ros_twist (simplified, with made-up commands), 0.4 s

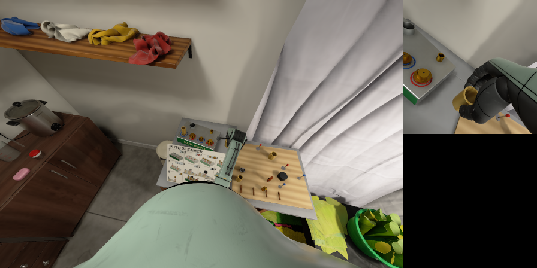R 628 -216 956, 0 0 -100, 96 -27 0, 37, tips 20 28 148, 31 85 150, 8 85 149, -13 51 68. Base. Camera 103 30 1767, 60 -6 -80, -7 -100 2

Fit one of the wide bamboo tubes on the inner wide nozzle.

twist: {linear: {x: 0.110, y: 0.206, z: 0.021}, angular: {x: 0.00, y: 0.00, z: 0.00}}
gripper: {position: 0.023}
thumb: {thumb_x: 0.000, thumb_y: 0.000, thumb_z: 0.000}
index: {index_x: 0.000, index_y: 0.000, index_z: 0.000}
middle: {middle_x: 0.000, middle_y: 0.000, middle_z: 0.000}
ring: {ring_x: 0.000, ring_y: 0.000, ring_z: 0.000}
cmd_vel: {linear: {x: 0.000, y: 0.000}, angular: {z: 0.000}}
